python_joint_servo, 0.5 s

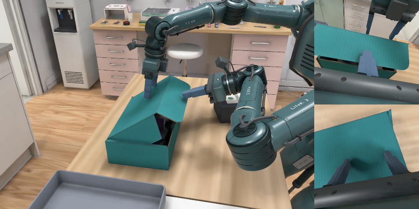R joints 100 -8 -106 41 -77 80 -132, 597 43 979, 15 0 -99, 0 -100 0, 79. L joints 65 33 -88 133 -5 -100 88, 468 85 990, 94 1 -33, 1 -100 -1, 0. Torso joints 379. Base. Camera 368 877 1411, 21 -84 -50, -97 -22 -3
right.servo_j([1.739, -0.147, -1.853, 0.721, -1.345, 1.402, -2.296])
right.gripper.move(0.079)
left.servo_j([1.132, 0.581, -1.540, 2.315, -0.083, -1.740, 1.529])
left.gripper.move(0.000)
torso.move(0.379)
base.move(0.000, 0.000, 0.000)

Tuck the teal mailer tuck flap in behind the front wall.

right.servo_j([1.738, -0.146, -1.852, 0.722, -1.343, 1.400, -2.295])
left.servo_j([1.121, 0.588, -1.550, 2.300, -0.101, -1.717, 1.536])
